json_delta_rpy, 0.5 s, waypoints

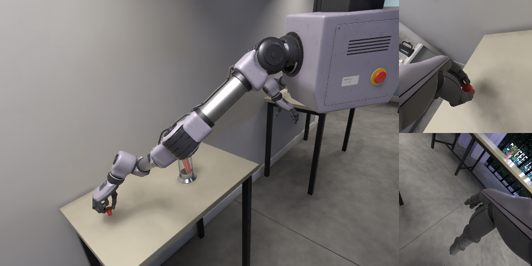R 587 -185 134, 6 1 -100, -56 -82 -4, 96, tips 15 -12 123, 26 105 124, 5 106 125, -16 106 122, -40 102 103. L 191 811 67, -4 -1 -100, 9 -100 1, 19, tips 15 -29 124, 22 -63 125, 5 -64 125, -12 -41 58, -27 -38 53. Base. Camera -656 560 763, 88 -16 -45, -21 -97 -8

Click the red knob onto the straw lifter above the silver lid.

{"right": {"position": {"x": 0.5, "y": 0.7, "z": 0.2}}, "left": {"position": {"x": 47.0, "y": -84.3, "z": 60.7}, "rotation": {"roll": 2.1, "pitch": 9.5, "yaw": -4.5}, "grip": 0.05, "thumb": {"thumb_x": 2.0, "thumb_y": -15.7, "thumb_z": -4.9}, "index": {"index_x": -1.0, "index_y": 8.1, "index_z": -2.1}, "middle": {"middle_x": 0.0, "middle_y": 7.1, "middle_z": -3.1}, "ring": {"ring_x": -0.1, "ring_y": -1.4, "ring_z": -2.3}, "little": {"little_x": 0.1, "little_y": -0.4, "little_z": -1.3}}, "base": {"forward": 0.4, "left": -0.2, "turn_left": 0.0}}
